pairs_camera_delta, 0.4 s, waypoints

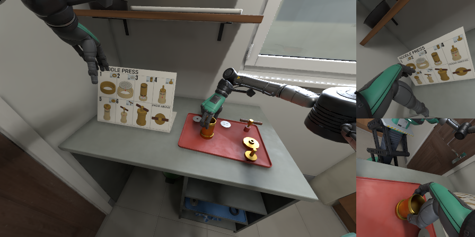R 151 22 567, -4 77 63, -76 39 -52, 48, tips 15 16 124, 25 79 125, 6 80 125, -10 43 56, -22 42 51. L -248 -146 378, -3 78 63, 21 62 -76, 96, tips 15 12 123, 21 -106 124, 4 -106 125, -13 -107 122, -28 -104 102. Base. Camera 451, 3 -78 -63

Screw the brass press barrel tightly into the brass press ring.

R: position x=+0 y=+1 z=+7 rotation rx=-2.0 ry=+37.7 rz=+30.9 grip=-15 thumb thumb_x=+2 thumb_y=+39 thumb_z=-13 index index_x=-3 index_y=-20 index_z=-4 middle middle_x=-1 middle_y=-22 middle_z=-6 ring ring_x=+0 ring_y=+0 ring_z=+0 little little_x=+0 little_y=+0 little_z=+0 | L: position x=+0 y=+0 z=+2 rotation rx=-0.1 ry=+0.0 rz=+0.0 | base forward=+0 left=+0 turn_left=+0.0
